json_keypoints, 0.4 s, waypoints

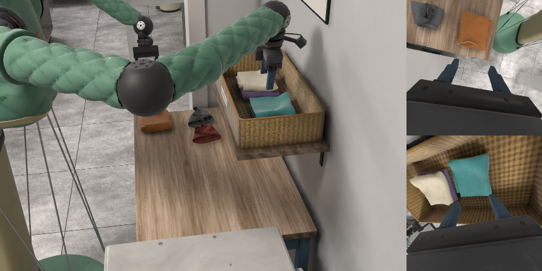R 835 -204 1234, 0 25 -97, 1 -97 -25, 66. L 477 514 960, 1 -42 -91, -100 -1 0, 68. Base. Camera 495 -1550 1871, 9 85 -52, 99 -12 -3
{"right": {"points": [835.0, -233.7, 1350.2, 834.2, -162.4, 1244.5, 834.9, -245.7, 1223.3]}, "left": {"points": [475.7, 564.7, 1068.9, 432.3, 513.5, 960.0, 520.8, 514.6, 960.2]}, "base": [0.0, 0.0, 0.000]}

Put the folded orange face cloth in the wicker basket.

{"right": {"points": [708.0, -147.4, 1358.5, 706.7, -78.1, 1252.2, 708.1, -158.5, 1232.1]}, "left": {"points": [475.7, 564.7, 1069.0, 432.3, 513.5, 960.1, 520.7, 514.6, 960.3]}, "base": [0.0, -0.1, 0.000]}
